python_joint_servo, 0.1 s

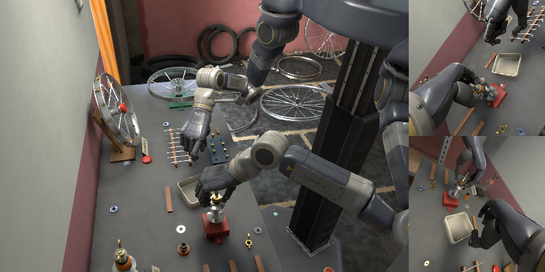R joints 82 22 -90 122 39 -74 -17, 414 -116 957, 13 12 -98, 76 63 18, 21, tips 16 22 106, 17 72 108, 6 44 74, -10 40 66, -22 39 60. L joints 43 63 -90 108 52 -63 19, 452 45 962, 0 0 -100, -70 71 0, 25, tips 14 -27 124, 21 -67 125, 4 -66 125, -13 -64 122, -28 -66 109. Torso joints 635. Base. Camera 749 489 1617, -39 -66 -64, -86 51 0
right.servo_j([1.427, 0.381, -1.571, 2.134, 0.687, -1.298, -0.289])
right.gripper.move(0.021)
right.move_thumb(0.016, 0.022, 0.106)
right.move_index(0.017, 0.072, 0.108)
right.move_middle(0.006, 0.044, 0.074)
right.move_ring(-0.010, 0.040, 0.066)
right.move_little(-0.022, 0.039, 0.060)
left.servo_j([0.758, 1.092, -1.565, 1.886, 0.909, -1.100, 0.334])
left.gripper.move(0.025)
left.move_thumb(0.014, -0.027, 0.124)
left.move_index(0.021, -0.067, 0.125)
left.move_middle(0.004, -0.066, 0.125)
left.move_ring(-0.013, -0.064, 0.122)
left.move_little(-0.028, -0.066, 0.109)
torso.move(0.635)
base.move(0.000, 0.000, 0.000)

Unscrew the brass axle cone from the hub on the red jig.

right.move_little(-0.021, 0.039, 0.059)
left.servo_j([0.763, 1.102, -1.563, 1.866, 0.954, -1.080, 0.272])
left.gripper.move(0.024)
left.move_thumb(0.015, -0.027, 0.124)
left.move_ring(-0.013, -0.067, 0.122)
left.move_little(-0.027, -0.069, 0.109)
